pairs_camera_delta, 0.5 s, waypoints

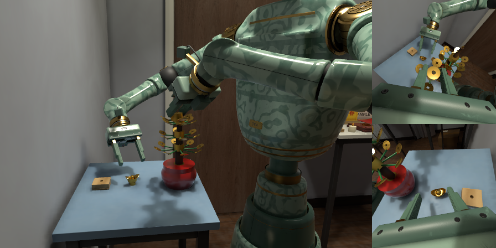R -174 113 854, 38 79 -48, -86 11 -49, 62. L -23 -33 691, -47 48 74, 81 -11 58, 30. Base. Camera 383, 2 -97 -23

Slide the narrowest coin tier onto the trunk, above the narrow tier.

R: position x=-3 y=+20 z=-9 rotation rx=-0.2 ry=+0.9 rz=+0.5 | L: position x=+5 y=-65 z=+23 rotation rx=-0.4 ry=+7.3 rz=+1.7 grip=-4 | base forward=+0 left=+0 turn_left=+0.0
